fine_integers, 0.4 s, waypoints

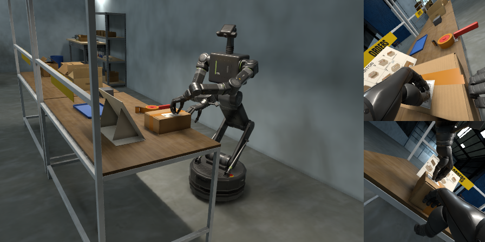R 496 55 821, 42 -8 -90, 89 -18 43, 59, tips 15 9 125, 21 84 125, 4 84 125, -13 85 121, -27 87 109. L 638 25 902, 5 -14 -99, -31 94 -15, 3, tips 16 -39 125, 21 -56 126, 4 -56 125, -13 -57 122, -27 -59 109. Base. Camera 2060 1303 1491, -72 -62 -32, -66 75 5
49551,5497,82060,21478,17585,3950,5937,1534,946,12452,2104,8397,12534,406,8369,12549,-1261,8468,12144,-2735,8713,10882,63820,2542,90171,-4888,30676,-2225,254,1594,-3853,12471,2110,-5598,12579,393,-5617,12543,-1251,-5675,12170,-2702,-5882,10950,0,0,0

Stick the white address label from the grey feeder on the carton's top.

49092,5489,82274,21480,17590,3926,6464,1542,956,12454,2100,8416,12535,345,9535,12592,-1258,8457,12137,-2727,8720,10879,64046,4274,93901,-4891,30699,-2223,4086,1636,-1241,12400,2111,-7291,12576,392,-7109,12539,-1253,-7261,12170,-2801,-7273,10952,1,0,-1
